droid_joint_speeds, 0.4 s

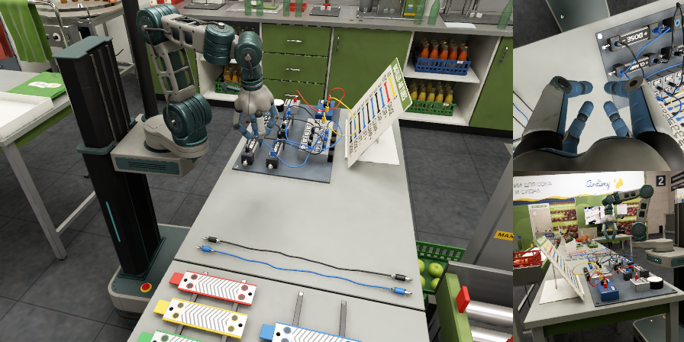R joints 36 -9 -22 126 -36 74 -16, 414 -114 1047, 6 15 -99, 91 39 11, 35, tips 0 -27 157, 27 0 157, 0 27 157, -26 0 157. Torso joints 568. Base. Camera 571 -1043 1584, -14 80 -59, 99 17 -1

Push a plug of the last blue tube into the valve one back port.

[0.33, 0.35, 0.76, -0.52, -0.32, -0.34, 0.24, 0.78, 0.000, 0.000, 0.000, 0.000, 0.000, 0.000, 0.000, 0.000, 0.000, 0.000, 0.000, 0.000, 0.000, 0.000, 0.000, 0.000]
